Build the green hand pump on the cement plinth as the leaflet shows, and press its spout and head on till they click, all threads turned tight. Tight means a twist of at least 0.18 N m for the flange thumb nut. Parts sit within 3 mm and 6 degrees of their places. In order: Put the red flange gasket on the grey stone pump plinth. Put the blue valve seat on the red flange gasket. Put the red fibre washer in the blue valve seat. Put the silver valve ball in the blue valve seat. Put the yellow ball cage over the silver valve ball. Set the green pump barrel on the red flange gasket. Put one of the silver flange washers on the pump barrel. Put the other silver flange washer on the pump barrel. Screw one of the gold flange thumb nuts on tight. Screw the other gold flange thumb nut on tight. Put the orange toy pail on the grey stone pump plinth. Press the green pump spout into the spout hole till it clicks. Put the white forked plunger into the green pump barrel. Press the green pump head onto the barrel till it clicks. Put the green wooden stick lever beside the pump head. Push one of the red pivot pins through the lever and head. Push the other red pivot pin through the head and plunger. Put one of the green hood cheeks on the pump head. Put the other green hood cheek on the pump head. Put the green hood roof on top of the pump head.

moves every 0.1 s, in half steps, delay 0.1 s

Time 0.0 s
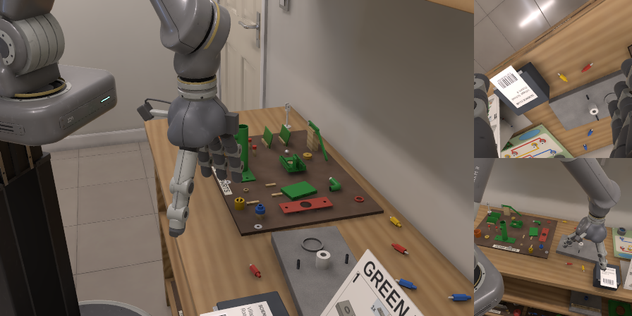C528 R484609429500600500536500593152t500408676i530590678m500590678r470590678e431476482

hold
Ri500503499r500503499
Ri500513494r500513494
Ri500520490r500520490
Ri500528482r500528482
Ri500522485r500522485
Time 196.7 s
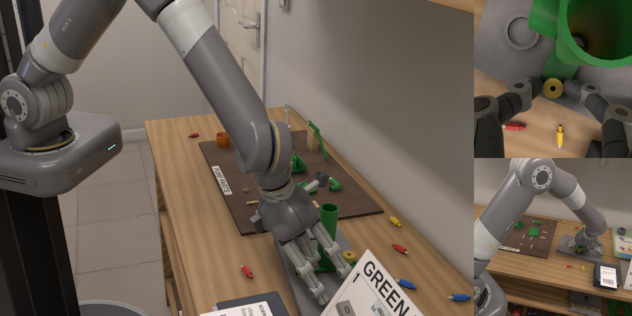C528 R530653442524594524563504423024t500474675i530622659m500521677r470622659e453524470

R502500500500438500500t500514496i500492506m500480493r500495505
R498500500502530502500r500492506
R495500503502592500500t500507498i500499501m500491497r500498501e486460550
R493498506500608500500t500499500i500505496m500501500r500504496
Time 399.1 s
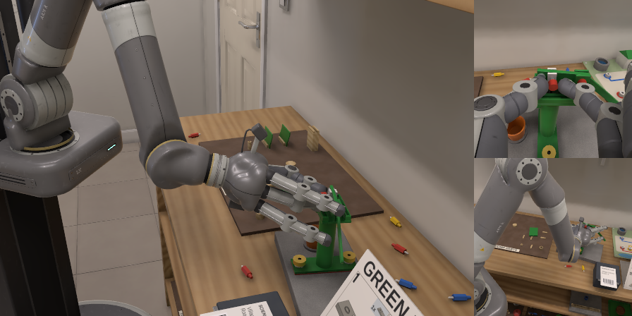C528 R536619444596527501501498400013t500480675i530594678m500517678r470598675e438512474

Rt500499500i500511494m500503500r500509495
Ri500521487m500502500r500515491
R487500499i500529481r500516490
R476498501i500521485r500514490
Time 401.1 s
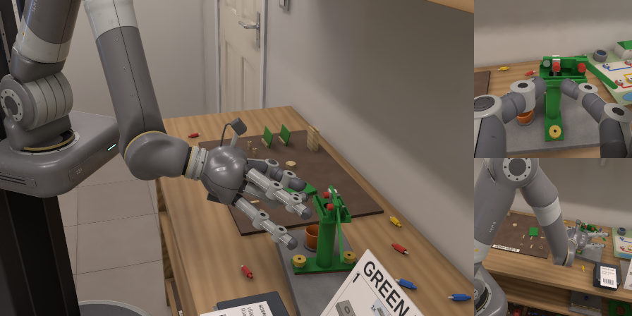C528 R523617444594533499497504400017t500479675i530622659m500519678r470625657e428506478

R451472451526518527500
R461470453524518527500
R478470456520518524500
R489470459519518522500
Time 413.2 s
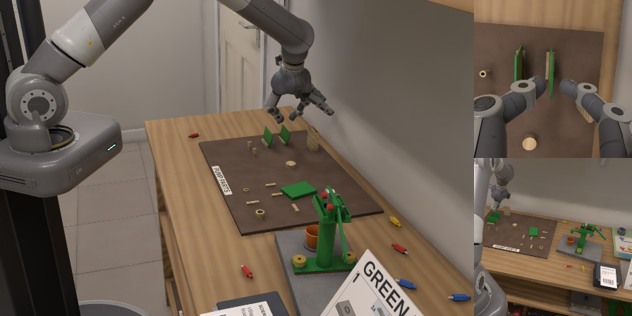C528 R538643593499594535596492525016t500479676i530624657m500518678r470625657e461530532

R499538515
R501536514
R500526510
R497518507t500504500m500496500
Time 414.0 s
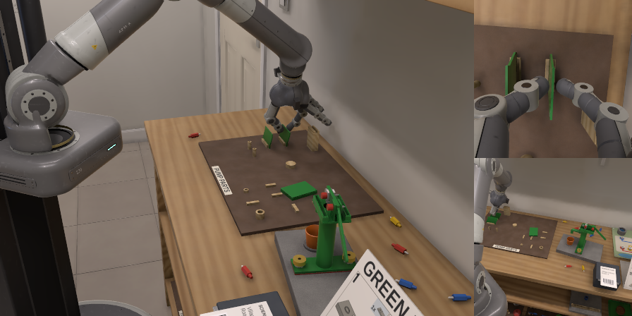C528 R538652597499594535596492525006t500484676i530624657m500513678r470625657e464534534

R500500500t500505500m500495500
R500498500t500505500m500495500
R500492500t500502499m500496498r500499500
R500486500t500505497i500495504m500491495r500497503
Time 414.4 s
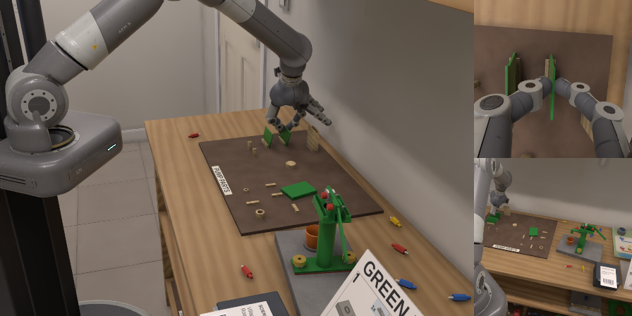C528 R538651597499594535597492525000t500487677i530624657m500510679r470624657e464534534

R500482498t500508496i500493506m500486493r500493506
R500482498t500509495i500493506r500492506
R500488500t500509496i500492506m500486494r500491507
Ri500492506r500492506
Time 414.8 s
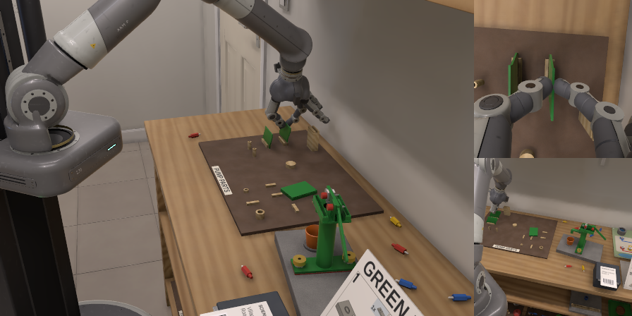C528 R538648597499594535596492525000t500488675i530617663m500509678r470613667e463533534

R500500500500500502500i500492506r500496503
Ri500492505
Ri500492505
R500496498i500492505
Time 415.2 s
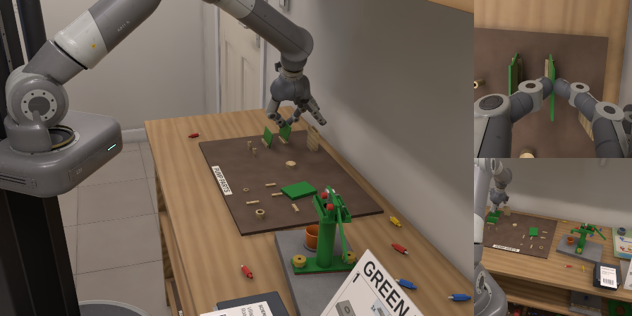C528 R538648597498594535597493525000t500488675i530607670m500509678r470608670e463533534

R495480487502500500500i500492505r500499500
R494464471503500497500
R494454446507502496500
R498452425510502498500r500496502
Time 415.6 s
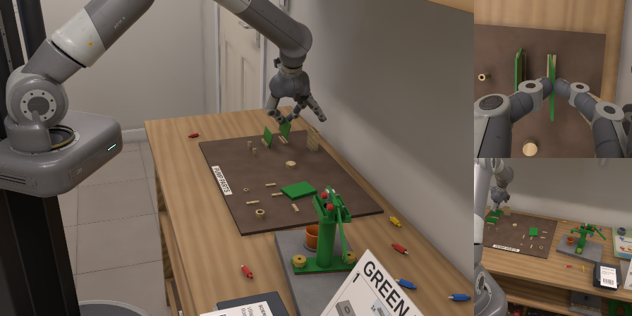C528 R537641590500593538597490524000t500488675i530600675m500509678r470607670e460527528

R503456401512500497500r500494504
R505460382516500497500
R505466374518504496500e479468421
R509470371517506494500r500499500
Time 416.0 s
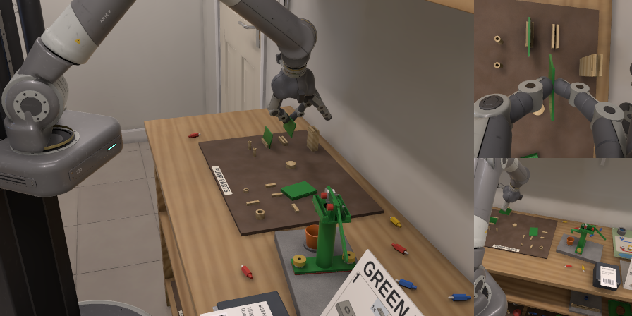C528 R538632566504588548596484521000t500488675i530599675m500509678r470602674e455519511

R509472373515508495500r500501499
R511472371516510497500
R510470369516510497500r500498501
R509470371512510499500
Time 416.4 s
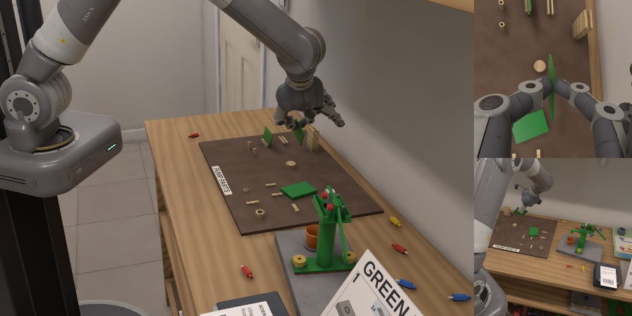C528 R541625538511581557597478512000t500488675i530599675m500509678r470602673e451515495

R510472375508510500500
R510472375506510501500
R509470373502508502500
R511470373498508502500
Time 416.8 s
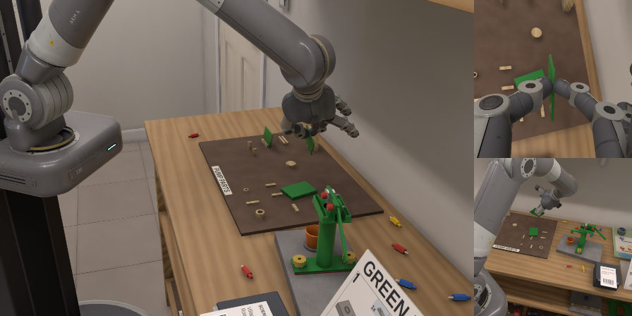C528 R543619510516578560597478504000t500488675i530599675m500509678r470599675e448515484

R512472375495508503500
R510472377491504504500
R510468375487502505500
R512468377485500505500
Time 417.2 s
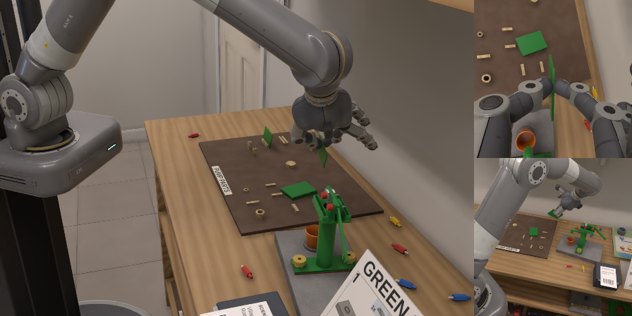C528 R546612482516582554598480502000t500488675i530599675m500509678r470599675e449518477

R512470377483500508500
R512472379483500508500
R510474387483500506500
R506480398485500505500
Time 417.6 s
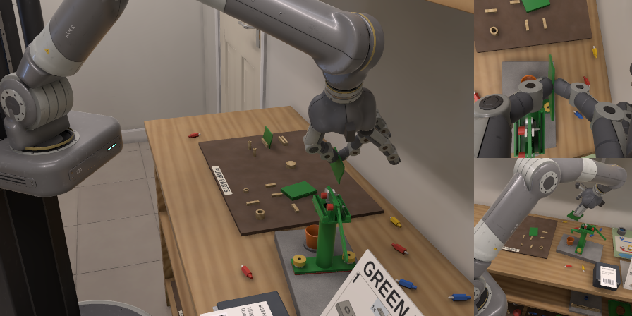C528 R548606455511589544599486504000t500488675i530599675m500509678r470599675e454525469

R504490415486500503500
R499502431488500503500
R492514455491500504500
R491520475495500503500
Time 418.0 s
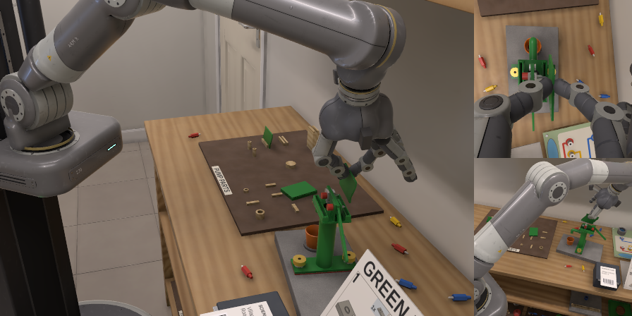C528 R548606440509593536599489505000t500488675i530599675m500509678r470599675e458531465

R494514491
hold
R500500500498500498500
hold
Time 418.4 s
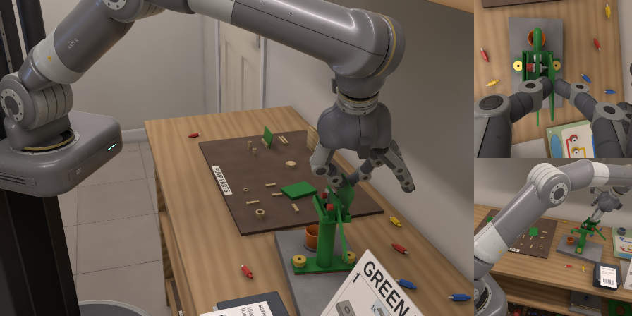C528 R547608438509593535599489505000t500488675i530599675m500509678r470599675e457531465

hold
R500502502500500502500
R501506504
R502510502
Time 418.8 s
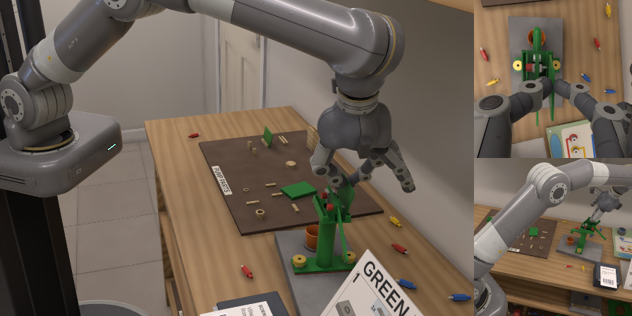C528 R548609439508593535599490505000t500488675i530599675m500509678r470599675e458531465

R500510500e507504505
R500510500
R500508502
R500504500
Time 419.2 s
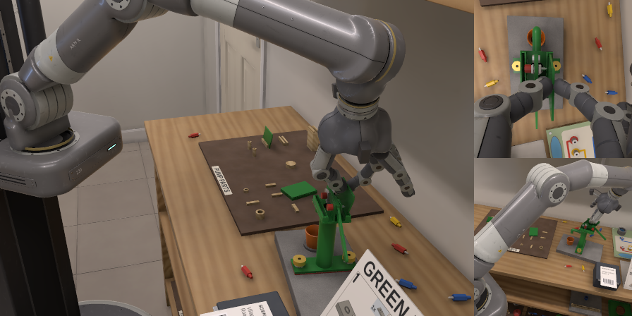C528 R548611439508593535599490505000t500488675i530599675m500509678r470599675e459532466

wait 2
Rt500506498m500489496r500499500
Rt500502499m500496498
Rt500499500m500501500r500501500
Rt500498500m500502500r500501500
Rt500497500m500503500
Rt500497500m500503500
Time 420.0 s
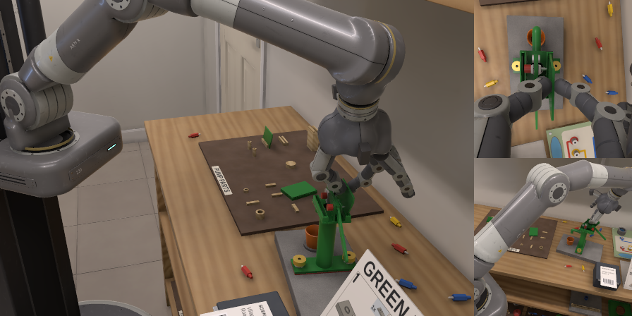C528 R548611439508593535599490505003t500486676i530599675m500512678r470600675e459532466

hold
Rt500498500i500511493m500502500r500511493
Ri500518488m500502500r500518488
Rt500499500i500519487r500518488
R498498498t500499500i500515489r500514490
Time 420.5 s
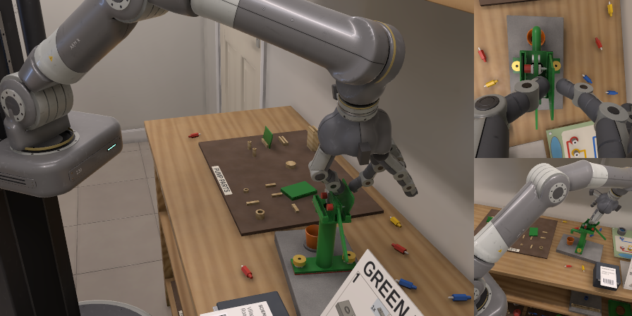C528 R548611439508593535599490505008t500483676i530611668m500515678r470611668e459532466

R496482493i500510492r500509492
R496466491r500506495
R488464503r500503497
R481472525500498500500i500502498r500505496
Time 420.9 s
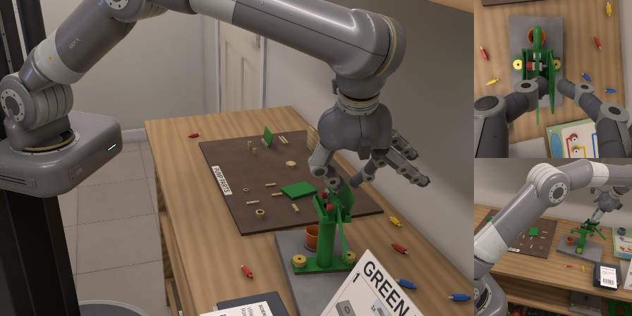C528 R547606438508593535599490505009t500483676i530623658m500515678r470621660e457530466

R475480555498496500500
R474490579494494501500
R475504604494494501500r500501499
R478514617494494501500
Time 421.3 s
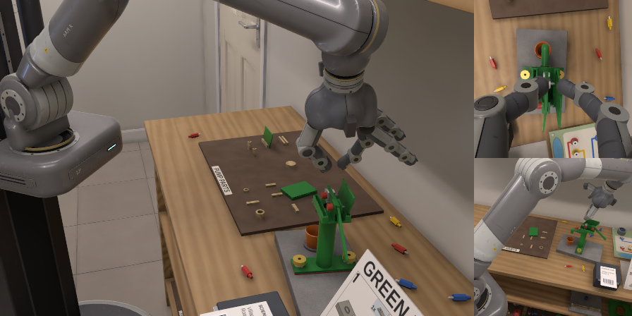C528 R542603451507594532599490509009t500483676i530624657m500515678r470625657e450519476

R482522623494494499500
R484528626494494499500
R484530626494492501500
R486532624494492501500
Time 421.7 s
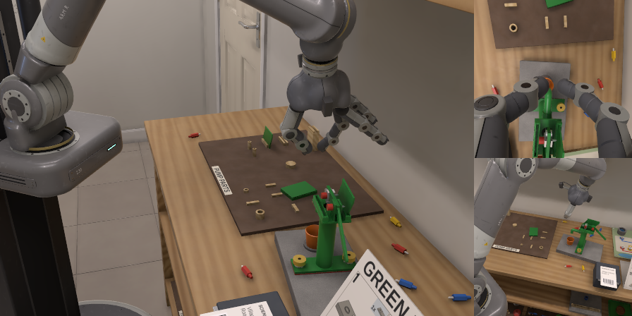C528 R537608478506596528599490513009t500483676i530624657m500515678r470625657e443511488

R486532624494494501500
R486530626494494499500
R486530626494494499500
R486532626494494501500
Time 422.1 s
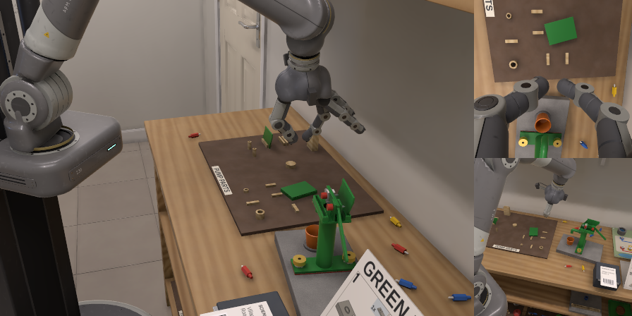C528 R534616506504597524598491519009t500483676i530624657m500515678r470625657e441509498

R486532626494494501500
R486532624496494499500
R486532624496494499500
R486530624
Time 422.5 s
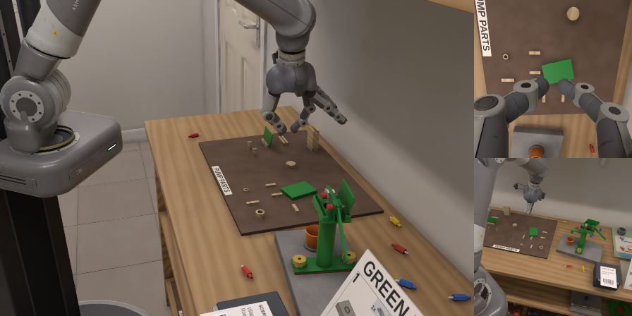C528 R531623533503598520597492523009t500483676i530624657m500515678r470625657e442510508

R486530626500498500500
R486530624t500497500m500503500e516516554
R486532622
R486532622t500497500
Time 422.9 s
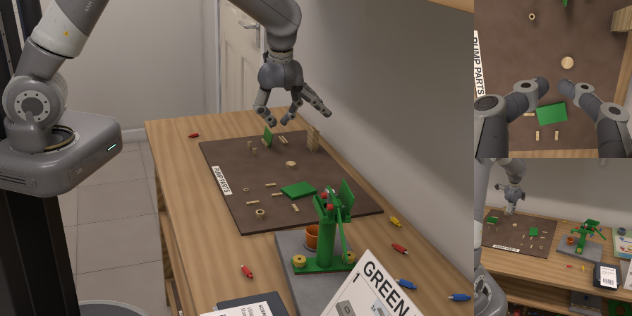C528 R527630561502598519597493525011t500482676i530624657m500516678r470625657e446513519

R488530615
R488528605
R491526588
R491524574
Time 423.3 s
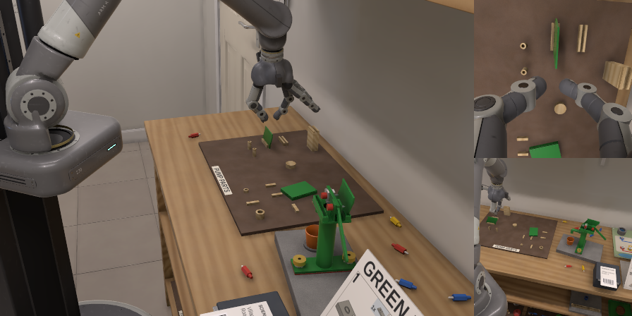C528 R524637585502598519597493525015t500480676i530624657m500518678r470625657e450519531

R495522552
R497522533
R497514515
hold
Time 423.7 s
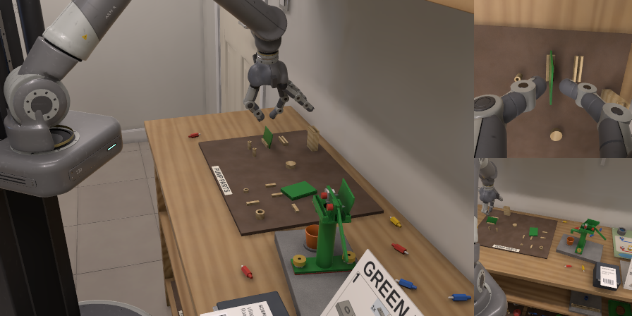C528 R523642596502598519597493525015t500479676i530624657m500518678r470625657e451523535

R500498500
hold
R500502500
R500514500
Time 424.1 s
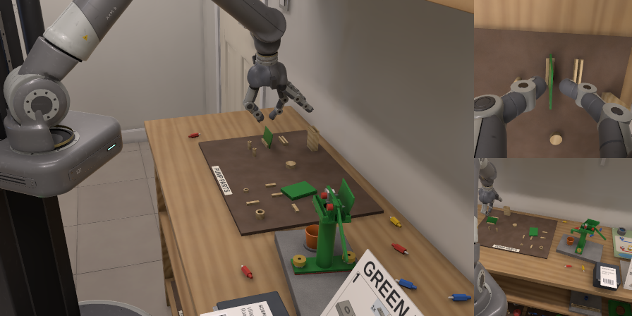C528 R523642596503598519597493525015t500479676i530624657m500518678r470625657e451523535

R500528502
R503536505
R501536506500498498500
R501528504
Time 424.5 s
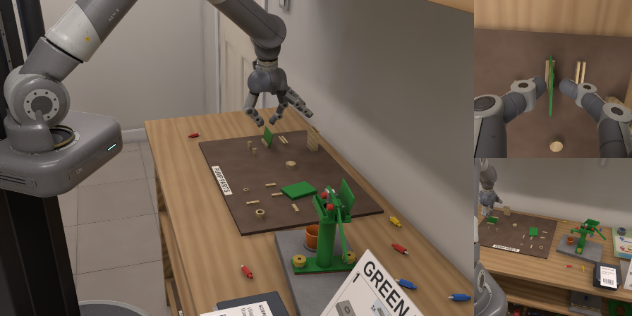C528 R523648597503598519597493525015t500479676i530624657m500518678r470625657e454526537

R498518502500500500500t500504500m500496500
R500508502t500505500m500495500
Rm500495500
R500500500t500505500m500495500
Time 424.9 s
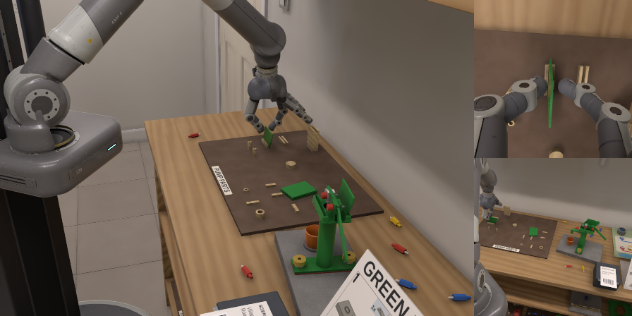C528 R523652598503598519596492525009t500483676i530624657m500515678r470625657e455527538

Rt500505500m500495500
Rt500505500m500495500
R500498500t500505500m500495500
R500492500t500502499m500497498
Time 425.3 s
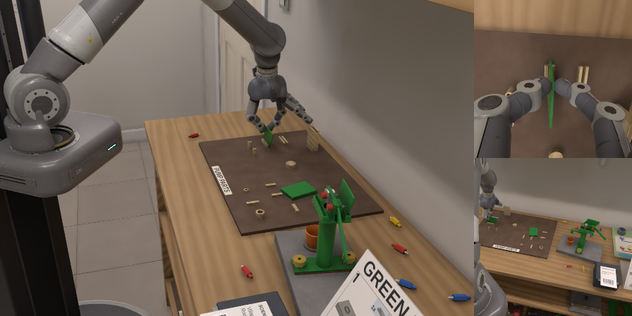C528 R524652598503598519596492525000t500487676i530624657m500511679r470625657e455527538

R500486500t500505497i500496504m500491495r500496503
R500482498t500508496i500493506m500486493r500493506
R500480498i500493506m500485493r500493506
Rt500508496i500492506m500486494r500492506
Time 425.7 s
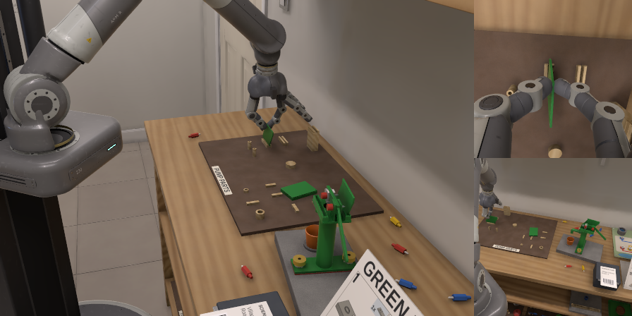C528 R524648597503598519596492525000t500488675i530620661m500509678r470620661e454525537

R500496500i500492506r500492506
Ri500492506r500492506
Ri500492505r500492505
R500498498i500492505r500492505
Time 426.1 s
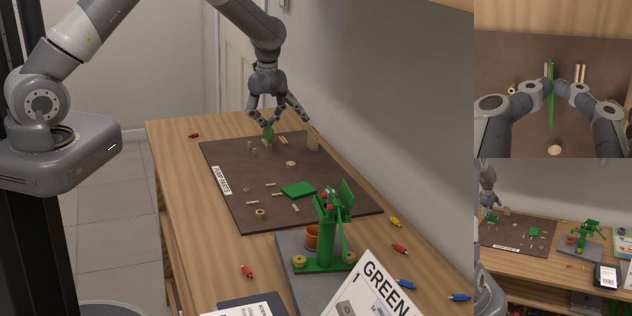C528 R524647597503598519596492525000t500488675i530611667m500509677r470612667e454525537

R499484488498500500500i500492505r500492505
R500468471496500499500i500492505r500492505
R501458447495500497500i500492504r500493504
R502460424491500498500
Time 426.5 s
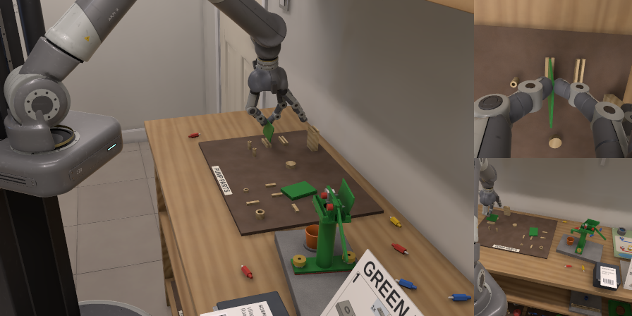C528 R524643593504598517596492526000t500488675i530602673m500509677r470602673e451521534

R503462403489500498500
R505464390487500499500i500496501r500498500
R505466380485502497500
R504468378485502497500r500498501
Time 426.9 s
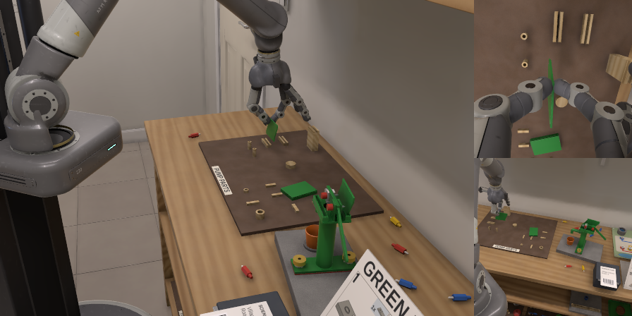C528 R525635571506599509596492526000t500488675i530596676m500509677r470597675e444514526

R505468380485500497500r500497501
R507466380485500497500
R506468378485500499500
R506468378487502499500
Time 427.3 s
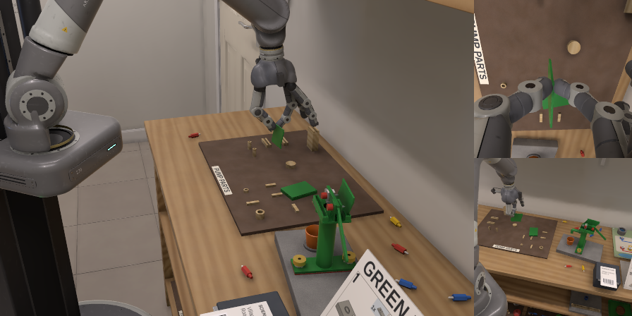C528 R526627544509600499596491526000t500488675i530594676m500509677r470594676e438508518

R506468378491504498500
R506466378495504497500
R506468376500506498500
R506468376502506500500
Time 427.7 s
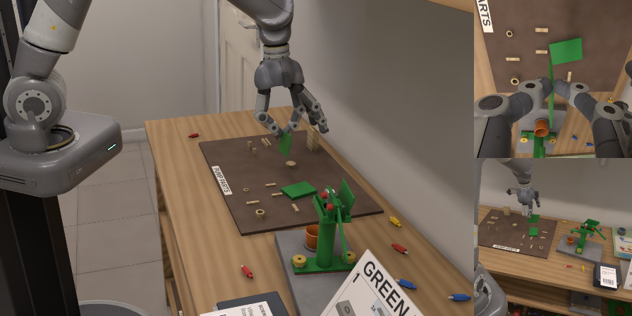C528 R528620517511599494597491524000t500488675i530594676m500509677r470594676e433505510

R506468378504506499500
R506468378508508498500
R505466374510508500500
R505468374513508501500
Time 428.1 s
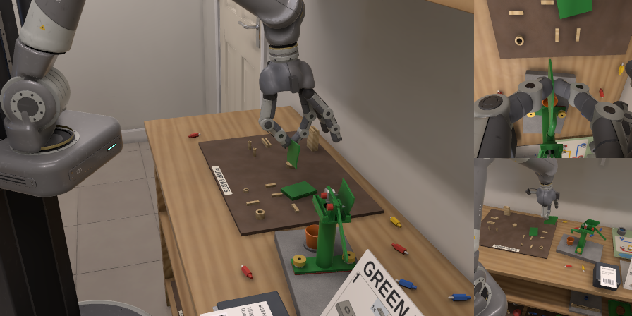C528 R529613490512599499598489518000t500488675i530594676m500509677r470594676e432504501

R508468376513506501500e518510461
R508470377513506501500e526516460
R508474386515508501500e531522452
R509482392515508501500
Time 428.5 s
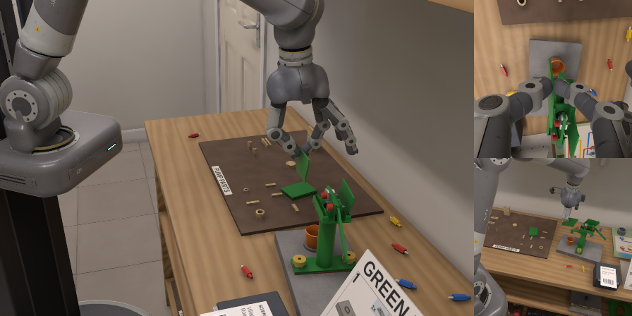C528 R531606463511599508599488512000t500488675i530594676m500509677r470594676e438508491

R515494409510506500500
R519506428508504500500
R520516453506502501500
R518522471
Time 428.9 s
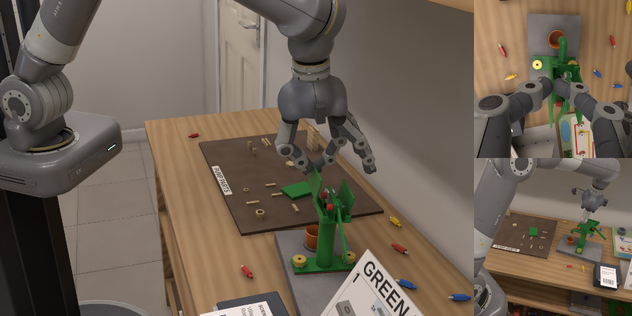C528 R535606445510598516599488508000t500488675i530594676m500509677r470594676e446514481

R512514489502500500500
hold
hold
hold
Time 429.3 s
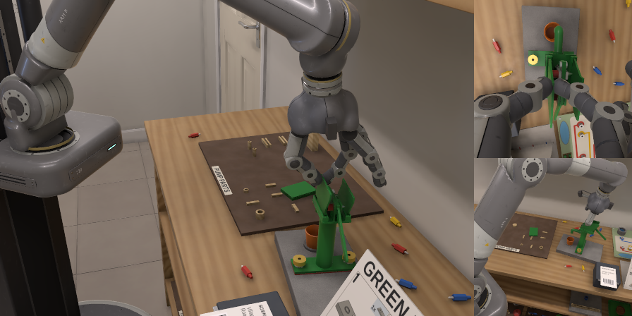C528 R537608442510598518599488507000t500488675i530594676m500509677r470594676e448516479

R500502502498500498500
R500504502
R500506502498500500500
R500508500
